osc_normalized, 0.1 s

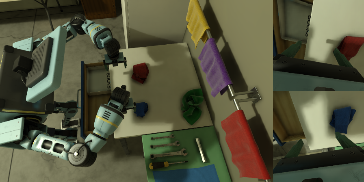R 580 -175 215, 0 -1 -100, 100 1 0, 110. L 569 136 210, 0 1 -100, 100 -1 0, 110. Base. Camera 599 -549 1212, 6 44 -90, 99 -16 -1

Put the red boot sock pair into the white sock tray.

[0.000, 0.000, 0.000, 0.000, 0.000, 0.000, -1.00, 0.000, 0.000, 0.000, 0.000, 0.000, 0.000, -1.00, 0.083, 0.000, 0.000]
